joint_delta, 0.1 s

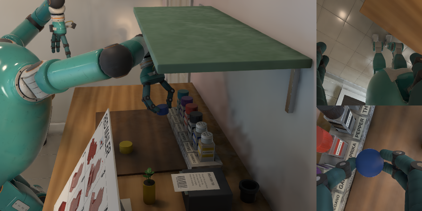R joints 138 98 -106 121 -93 108 56, 411 -443 123, -2 -54 -84, -98 17 -8, 34, tips 0 -26 145, 12 24 146, -12 26 147. L joints 107 74 -34 130 -54 114 1, 322 197 195, 0 1 -100, 0 -100 -1, 126, tips 0 75 145, 12 -74 147, -12 -74 147. Torso joints 402. Base. Camera -289 -1340 617, 56 73 -40, 80 -61 0

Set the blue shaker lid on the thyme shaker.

R505546516477434503338485t500532485i500474490m500472490 B500500500
